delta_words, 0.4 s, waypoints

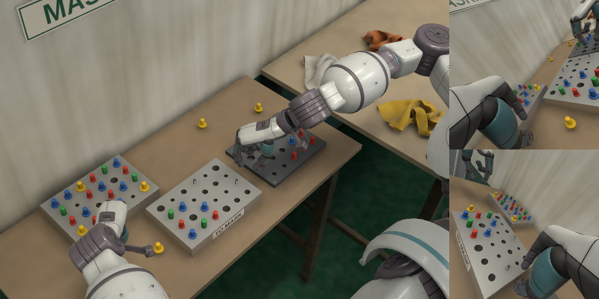R 84 1107 1013, -11 99 2, -98 -11 19, 11, tips 22 35 154, 23 80 155, 9 54 93. L -236 1086 752, -3 97 23, 13 24 -96, 11, tips 21 -36 153, 23 -80 155, 9 -54 93. Base. Camera 2031, 1 72 69, 100 -1 0

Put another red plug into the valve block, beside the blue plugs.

R right 127 down 17 away 96 tipnear 1 tipright 2 close 1t500500500i500500500 L right 0 tipaway 0 open 1t500500500i500500500m500500500 B500500500
